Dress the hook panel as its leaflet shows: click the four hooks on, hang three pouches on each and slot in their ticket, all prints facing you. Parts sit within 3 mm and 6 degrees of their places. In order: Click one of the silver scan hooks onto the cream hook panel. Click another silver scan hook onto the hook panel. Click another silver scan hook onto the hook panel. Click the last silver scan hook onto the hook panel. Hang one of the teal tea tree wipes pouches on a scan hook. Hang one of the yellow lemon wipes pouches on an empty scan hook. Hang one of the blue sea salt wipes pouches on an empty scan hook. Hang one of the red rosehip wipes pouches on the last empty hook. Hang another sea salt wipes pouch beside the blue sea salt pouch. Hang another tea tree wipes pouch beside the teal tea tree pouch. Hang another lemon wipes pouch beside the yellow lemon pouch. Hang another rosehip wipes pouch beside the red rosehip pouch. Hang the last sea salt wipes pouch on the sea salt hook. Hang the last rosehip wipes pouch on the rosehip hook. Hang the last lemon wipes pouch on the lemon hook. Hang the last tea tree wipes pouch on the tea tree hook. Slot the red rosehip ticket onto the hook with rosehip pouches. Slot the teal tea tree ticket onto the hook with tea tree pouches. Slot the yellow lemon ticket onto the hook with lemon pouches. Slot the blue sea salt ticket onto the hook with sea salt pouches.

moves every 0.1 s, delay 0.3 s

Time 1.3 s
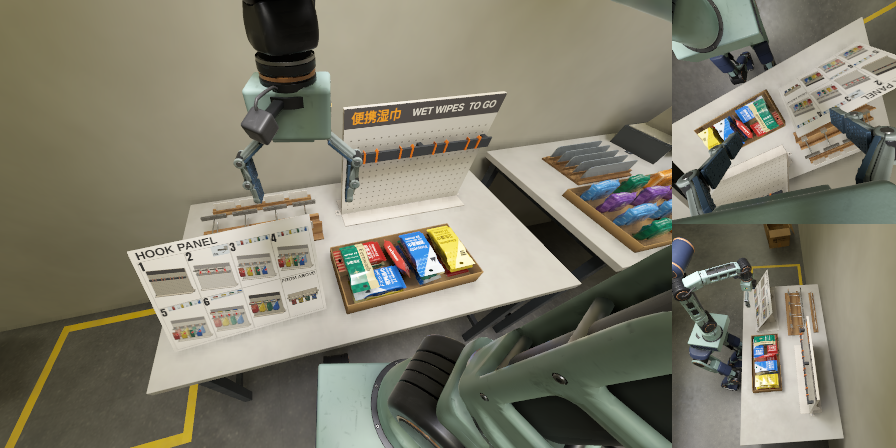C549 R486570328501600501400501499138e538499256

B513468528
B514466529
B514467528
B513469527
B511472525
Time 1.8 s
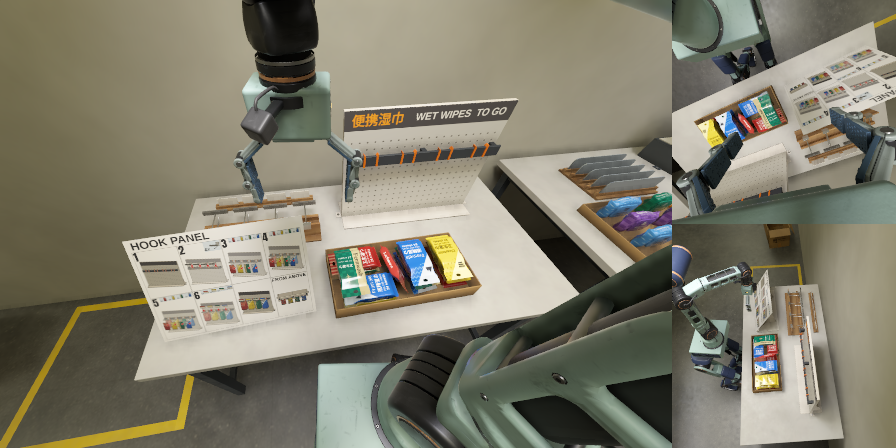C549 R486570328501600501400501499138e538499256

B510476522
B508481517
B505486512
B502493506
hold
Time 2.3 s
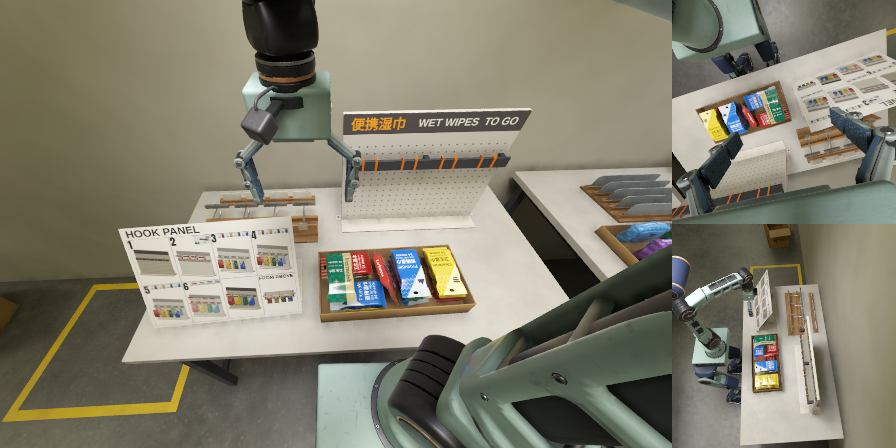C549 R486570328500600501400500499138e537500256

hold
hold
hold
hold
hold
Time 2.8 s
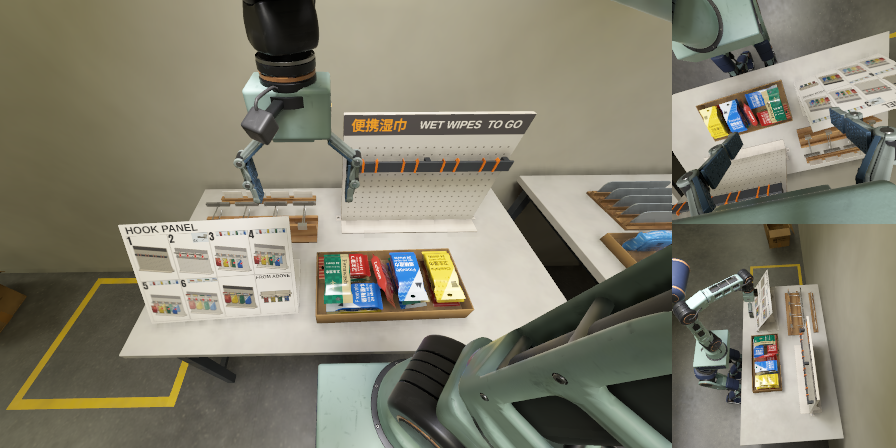C549 R486570328500600501400500499138e538499256

R500500502
R502498508501500501500
R506495520503499501500
R511492533506499502500
R516490545508498502500
R523488554509497501500
R524491557509493499500
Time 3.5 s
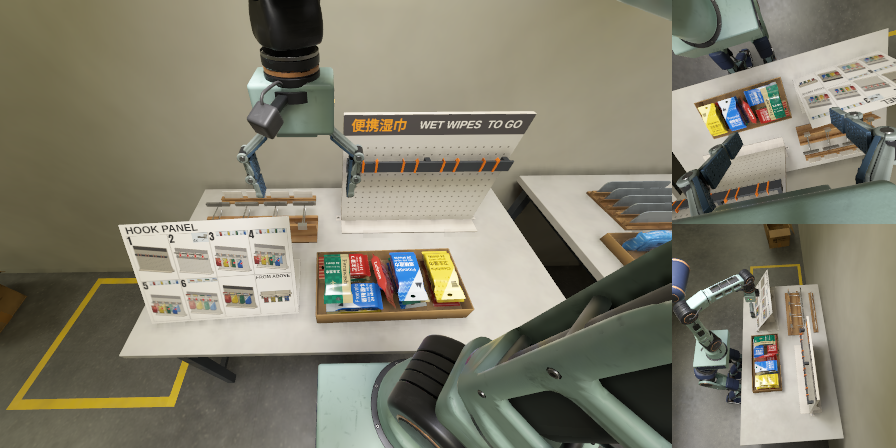C549 R487569330500600502400500499138e537499257

R509503548504483496500
R489518534498473494500e476504535
R478529525495469494500
R478532521493469496500
R480529517493474498500
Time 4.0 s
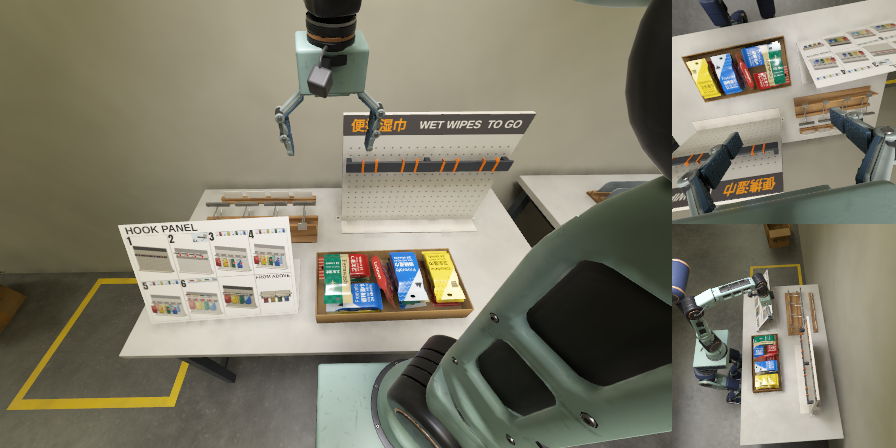C549 R496565358498599514401501484138e529500266

R485523511495480500500
R490517507496486501500e497507519
R495510505498492501500
hold
R499500499
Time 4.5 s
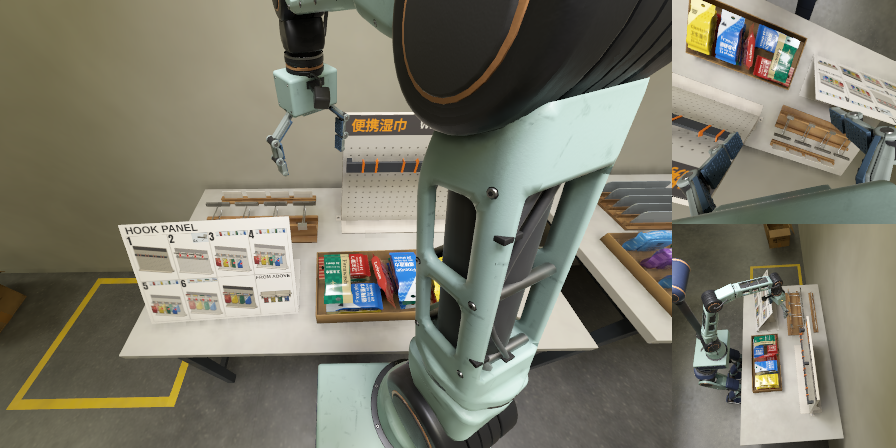C549 R487580369501600502422502438138e519504286

hold
R500500500500500500500
R499501501500499500500
R494509505500493500500
R488518509500485500500
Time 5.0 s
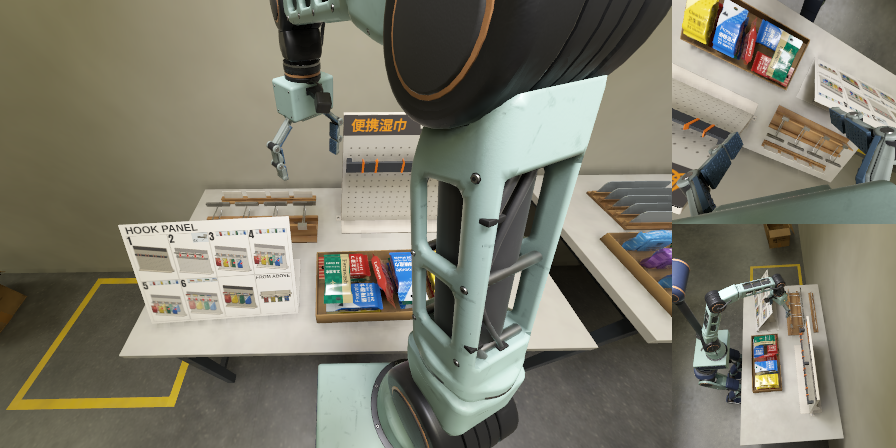C549 R485582370500600500426500432138e519505289

R482527514500476500500
R479532516500469501460
R478534517500466501460
R478534517500465501460
R478534517500463501460
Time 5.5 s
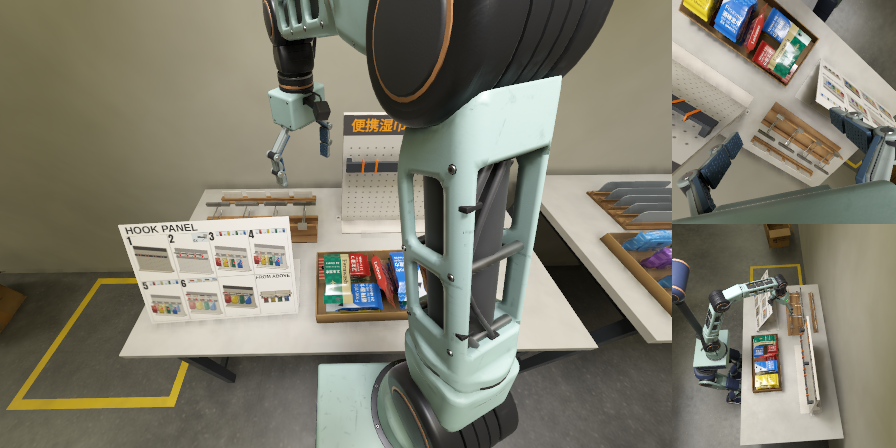C549 R481588373500600500439500421138e517508295

R478533517501464501460
R478532516501465501460
R477534516502464501460
R477535516503464501460
R477536515503464501470
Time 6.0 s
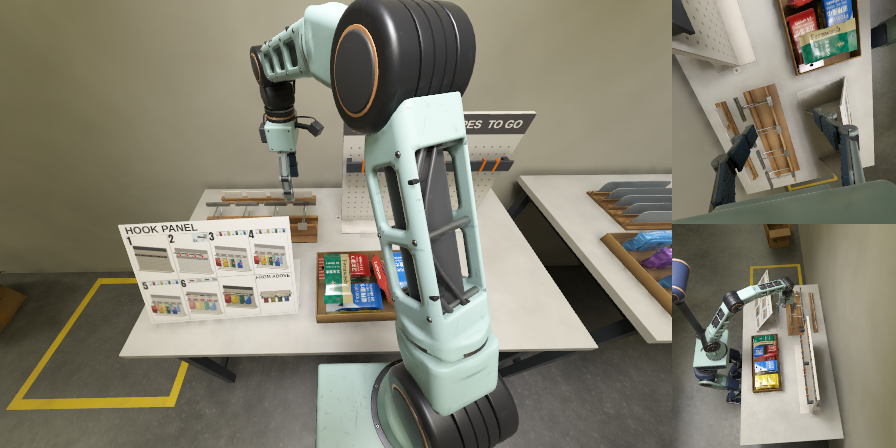C549 R469606382500600498501498400096e511518310

R477537515503463500500
R477538515504464500500
R477537515504464500500
R478537515503464499500
R479535515503466499500
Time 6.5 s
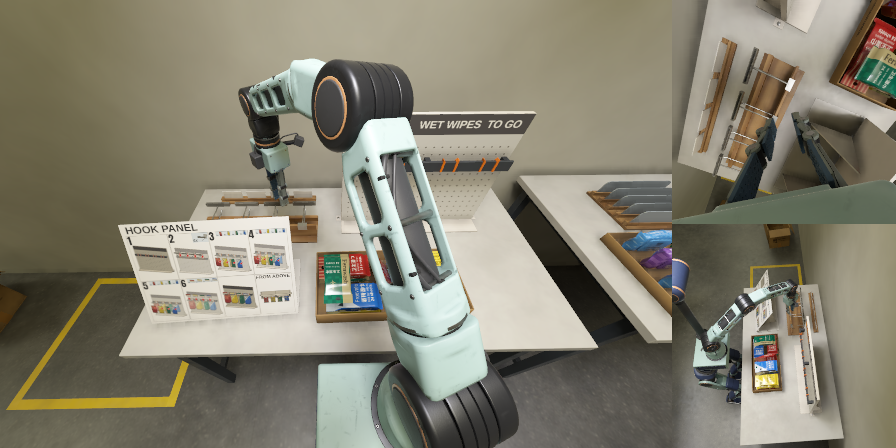C549 R456628392500600501570501428030e505532323

R481532513503469499500
R485526510502476499500
R490518507501485500500
R496510503501492500500
hold
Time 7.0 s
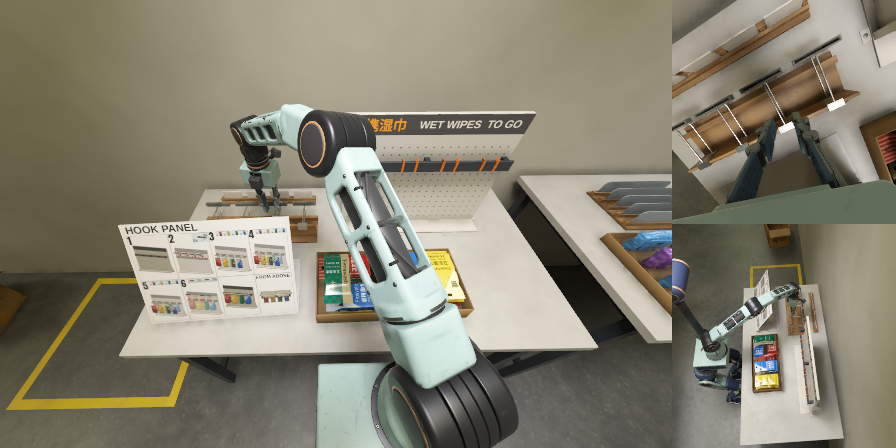C549 R444648400500600506599500487030e498550333

R500499500
hold
hold
hold
R502509501501500500500
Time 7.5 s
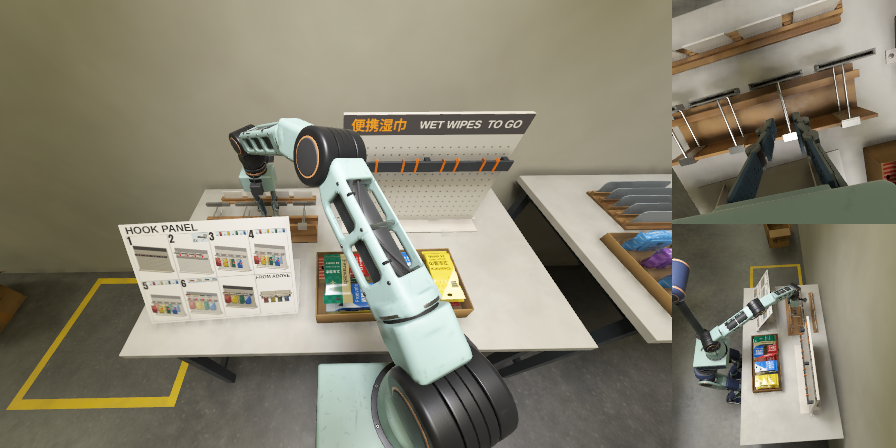C549 R441653402500600507600500501030e496555335

R503519503502500500500
R503527503
R502528503
R501525502
R500517502
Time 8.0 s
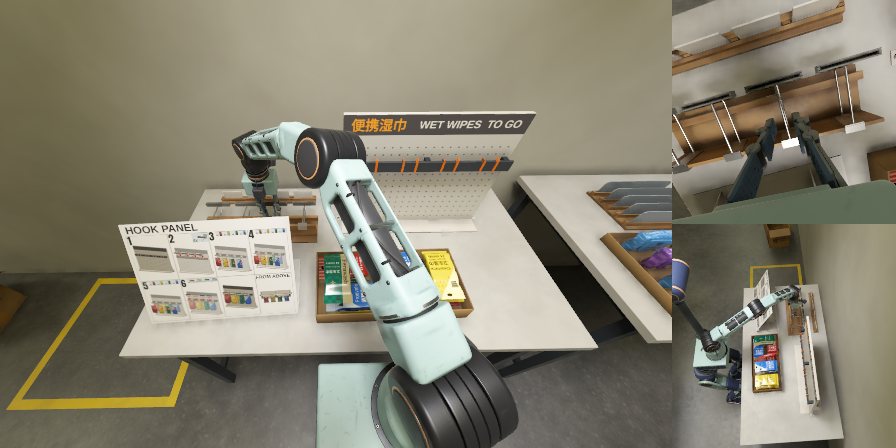C549 R442658403500600509600500501030e496556335

R500509501
hold
hold
R500500500501500500470
hold
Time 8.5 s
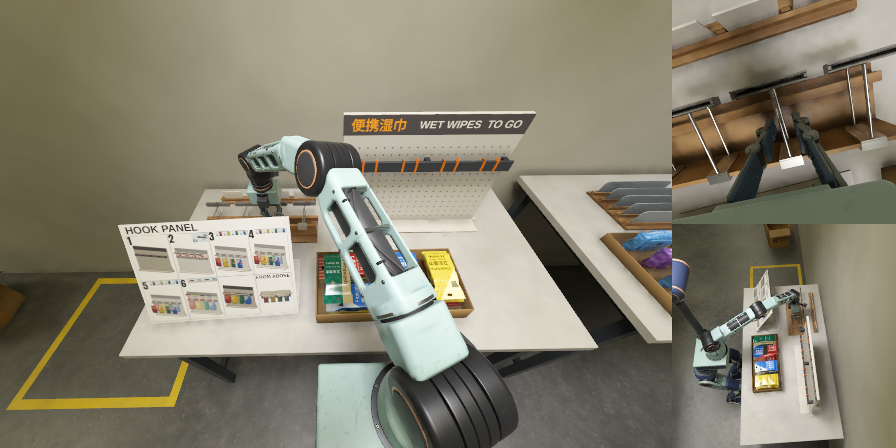C549 R442668404500600509600500501030e495562337

hold
hold
hold
hold
hold
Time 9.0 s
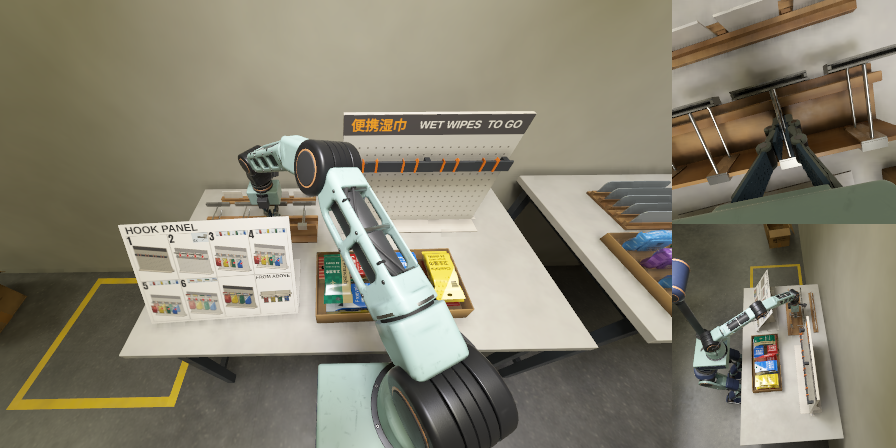C549 R442668404500600510600500501006e495562337

hold
hold
hold
R500490500
R500479500
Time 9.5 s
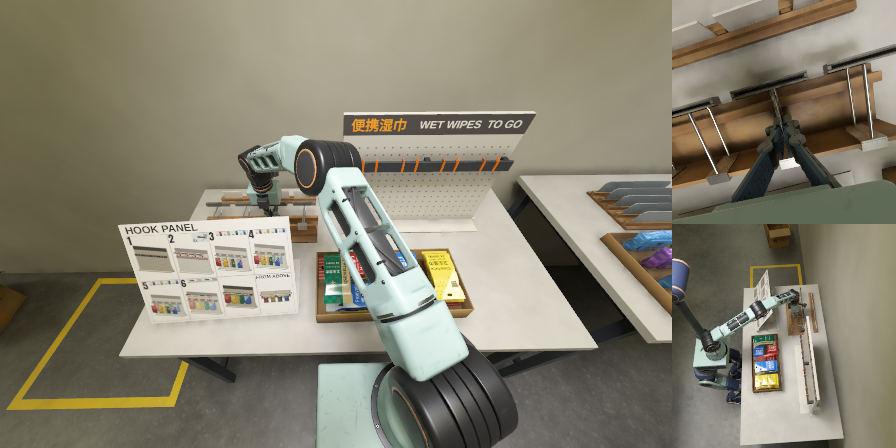C549 R442668404500600509600500501003e495562337

R501468501500501500500
R504461501499504500500
R515456495498514501500
R527455487498525501500
R536453482498531500500
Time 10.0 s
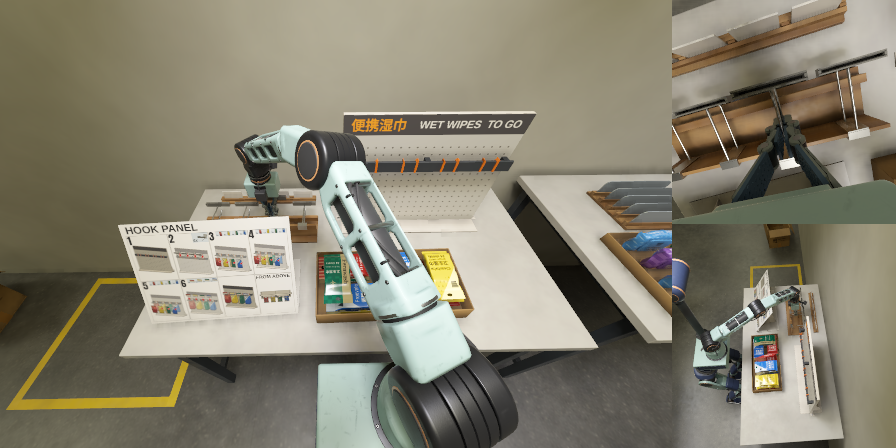C549 R443657404500600510600500499003e496557336

R540452480497534500500
R542453480497535500500
R544454480497535499500
R546456481497535499500
R547458482498534499500
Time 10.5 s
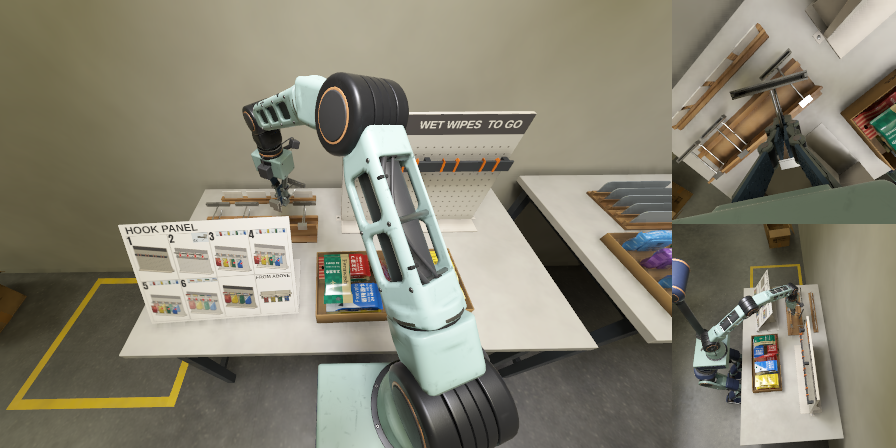C549 R460632396502600506587502450003e506535326

R550461484498535499500
R552464485498535499500
R554467488498535499500
R557470490498535499500
R560474492499536499500
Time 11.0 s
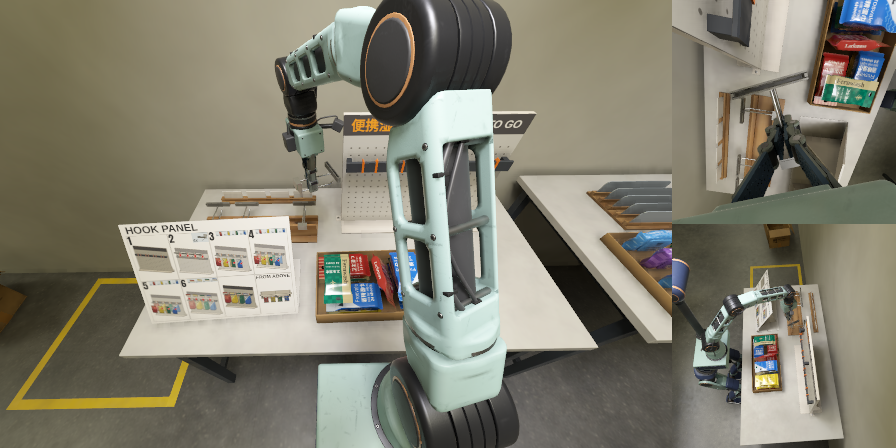C549 R486609386504600502537500407003e518516310

R561479495499535499500
R562484497499534499500
R564487500499535499500
R565490503499535499500
R564495505499534498500
